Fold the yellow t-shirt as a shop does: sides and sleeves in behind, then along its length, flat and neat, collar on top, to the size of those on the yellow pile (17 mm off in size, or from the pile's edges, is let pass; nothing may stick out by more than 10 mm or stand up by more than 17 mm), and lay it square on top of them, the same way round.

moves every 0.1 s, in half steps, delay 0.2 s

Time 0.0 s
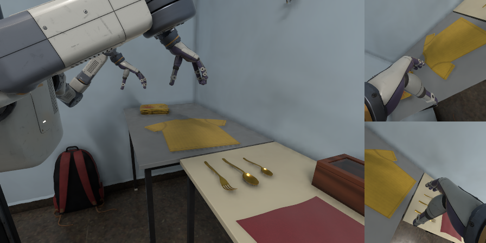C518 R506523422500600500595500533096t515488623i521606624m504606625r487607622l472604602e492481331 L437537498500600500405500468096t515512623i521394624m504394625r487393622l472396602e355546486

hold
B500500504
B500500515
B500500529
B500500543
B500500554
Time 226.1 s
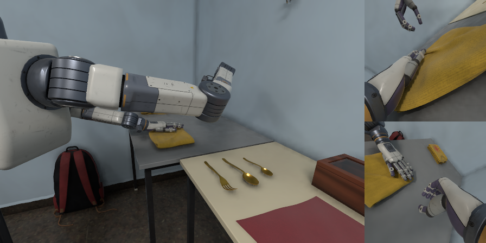C518 R529565473500600500440500580027t515526625i521568626m504568626r488568621l473570609e521533380 L483601473545588516417548471030t557397575i527357596m504347602r482355598l460376584e360555459

L497444498t499499500
L495444496
L495446496
L495450496t499500500
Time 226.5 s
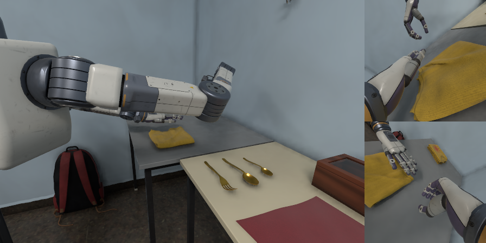C518 R529565472500600500440500580027t515526625i521568626m504568626r488568621l473570609e522533380 L482588472545588516417548471029t556396575i527357597m504347602r482355598l460376584e358545464

L495456496t501500500
L495464496t499500500
L497480498
Lt499500500
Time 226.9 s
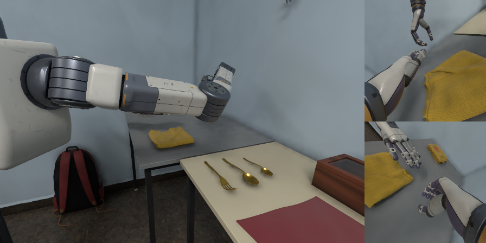C518 R529565472500600500440500580027t515526625i521568626m504568626r488568621l473570609e522533380 L481578471545588516417548471030t556396574i527357597m504347602r482355598l460376584e356539467

L500498500
hold
R501498498 L501500498
R502492491500498500500 L503504492e506496499
R502486484 L505506486e507502498
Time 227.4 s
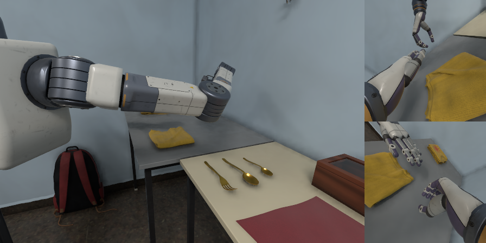C518 R529565472500600500440500580027t515526625i521568626m504568626r488568621l473570609e522533380 L480578471545588516417548471029t555396574i527357597m504347602r482355598l460376584e356538467

R504482478500498500500 L510508480
R503480472500496500500 L511510476
R498476466 L512512474
R496478459500496500500 L511512473
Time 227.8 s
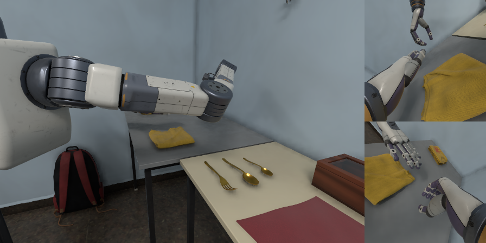C518 R530561468500600500438500578027t515526625i521568626m504568626r488568621l473570609e523532377 L482579467545588516417548471030t555396574i527357597m504347602r482355598l460376584e358540466

R491478453500494500500 L513512470
R485478446500494500500 L514514468
R480478440 L514516468
R475480433499496502500e512484431 L514514468
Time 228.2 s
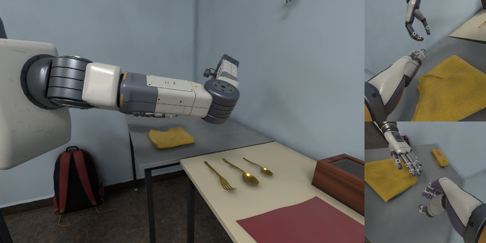C518 R528556458501600500435500576027t515526625i521568626m504568626r488568621l473570609e526530367 L485582461545588515417548471030t555396574i527357597m504347602r482355598l460376584e361544463

R470482430499494502500e510476424 L514514468
R466486426499494502500 L514514468
R459488421499494502500 L515514466
R455488421502494501500 L514514468
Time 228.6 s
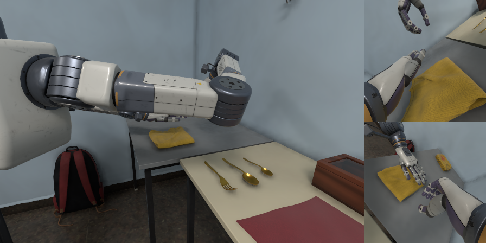C518 R523553445501600500433500574027t515526625i521568626m504568626r488568621l473570609e528527355 L488585455545588516417548471030t555396574i527357597m504347602r482355598l460376584e364547461

R453490419502494501500 L513514470e517510488
R453494419499496502500 L512512471
R452496424499496502500 L512510474
R454498428499496502500 L510510477
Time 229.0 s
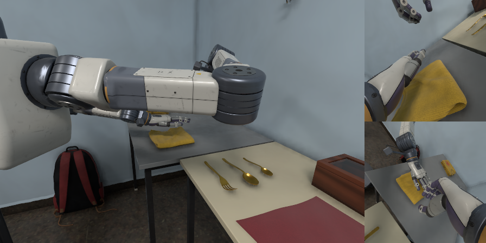C518 R512550426501600500430500571027t515526625i521568626m504568626r488568621l473570609e526517331 L491588448545588516417548471030t555396574i527357597m504347602r482355598l460376584e369551457

R458498436499496502500 L507510480
R463498447 L508508483
R477500467 L506504489
hold
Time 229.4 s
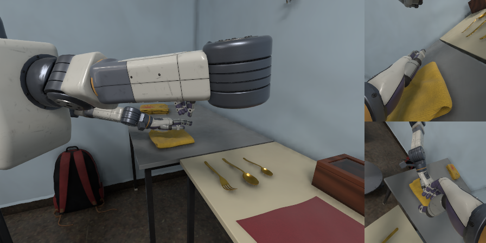C518 R502550412500600500428500569027t515526625i521568626m504568626r488568621l473570609e520507316 L493590443545588516417548471030t555396574i527357597m504347602r482355598l460376584e372554455

hold
hold
hold
hold
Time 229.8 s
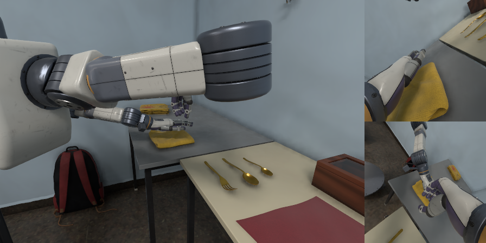C518 R502550410500600500428500569027t515526625i521568626m504568626r488568621l473570609e520505315 L493590443545588516417548471030t555396574i527357597m504347602r482355598l460376584e372554455

L499500502
B500500499
L498500503 B500500498
L496500505500498500500 B500500497
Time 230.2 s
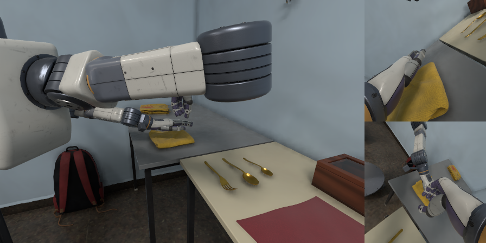C518 R502550410500600500428500569027t515526625i521568626m504568626r488568621l473570609e520506315 L493590443545588516417548471030t555396574i527357597m504347602r482355598l460376584e372554455

L495500506 B500500496
L494500508500498500500 B500500495
L493500510500498500500 B500500495
L492500511500498500500 B500500494
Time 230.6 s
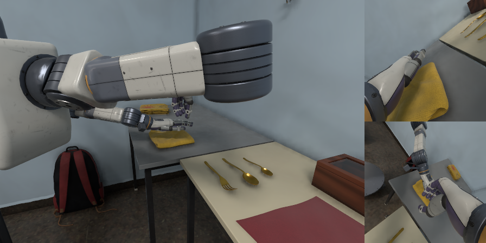C518 R502550409500600500429500570027t515526625i521568626m504568626r488568621l473570609e519506313 L493590443545588516417548471030t555396574i527357597m504347602r482355598l460376584e372554455

L489500512500496500500 B500500493
L489500512500496500500 B500500491
L488500513500496500500 B500500490
L488500516500496500500 B500500490
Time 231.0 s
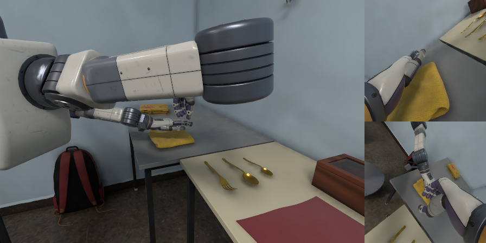C518 R503550407500600500430500572027t515526625i521568626m504568626r488568621l473570609e519506311 L493590443545588516417548471030t555396574i527357597m504347602r482355598l460376584e372554456

L487502518500496500500 B500500489
L484502518500496500500e487494510 B500500488
L483500520500494500500e486494509 B500500488
L483498520500494500500 B500500487
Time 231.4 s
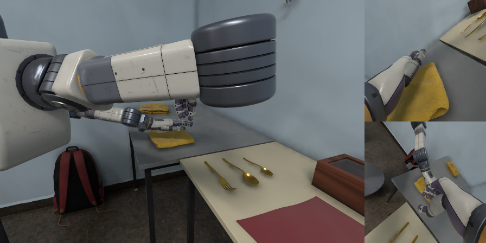C518 R505550403500600500433500574027t515526625i521568626m504568626r488568621l473570609e517506307 L493590443545588515417548471030t555396574i527357597m504347602r482355598l460376584e373555457

L482500521500494500500 B500500486
L480502523500494500500 B500500485
L480500523500494500500 B500500484
L478500526500494500500 B500500483
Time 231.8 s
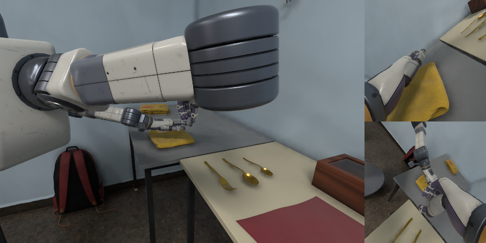C518 R507550397500600500436500577027t515526625i521568626m504568626r488568621l473570609e515505300 L493590443546588515417548471030t555396574i527357597m504347602r482355598l460376584e373555460

L477500527500492500500 B500500482
L477500527500492500500 B500500482
L477500527500492500500e480496513 B500500481
L475500529502492501500 B500500481
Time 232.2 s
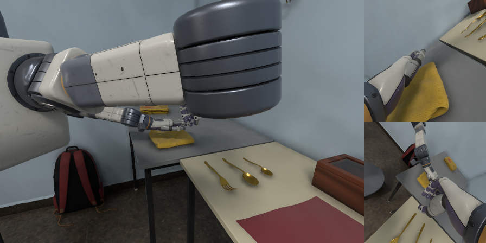C518 R509550390500600500440500580027t515526625i521568626m504568626r488568621l473570609e512505293 L493590443546588516417548471030t555396574i527357597m504347602r482355598l460376584e374556463

L474500531502492501500 B500500480
L474500531500492500500 B500500480
L471500531499492502500 B500500479
L472500534499492502500 B500500479
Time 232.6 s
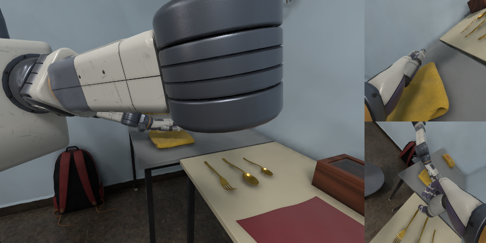C518 R512550382500600500445500584027t515526625i521568626m504568626r488568621l473570609e508506286 L493590443545588516417548471030t555396574i527357597m504347602r482355598l460376584e376556466

L473500532500492500500 B500500478
L472500534500490500500e472498511 B500500478
L469500534500490500500e470496513 B500500477
L469500534500490500500e470498513 B500500477
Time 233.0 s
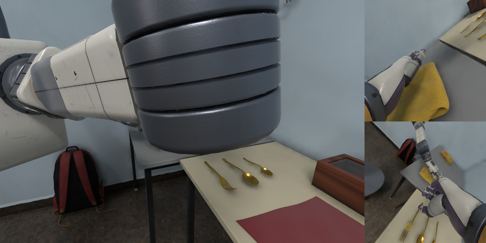C518 R513550374500600500451500587027t515526625i521568626m504568626r488568621l473570609e503505277 L493590443545588515417548471030t555396574i527357597m504347602r482355598l460376584e378556469

L469502534500490500500e469502511 B500500477
L471500535500490500500e469500511 B500500476
L469500537500490500500e468500513 B500500476
L468500536500490500500e468498513 B500500476
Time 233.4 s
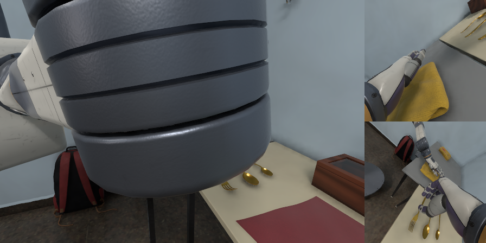C518 R514550366500600500457500590027t515526625i521568626m504568626r488568621l473570609e499505271 L493590443545588515417548471030t555396574i527357597m504347602r482355598l460376584e379556471

L467502537500490500500 B500500476
L467500537500490500500 B500500475
L468500536502490501500 B500500475
L469500537502490501500 B500500475
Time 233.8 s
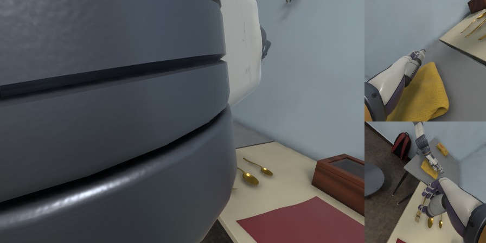C518 R515550354500600500465500594027t515526625i521568626m504568626r488568621l473570609e490505261 L493590443545588515417548471030t555396574i527357597m504347602r482355598l460376584e381556475

L469500537500490500500 B500500476
L467500537500490500500e466494515 B500500476
L467500537500490500500e468490516 B500500475
L468500539500490500500 B500500475
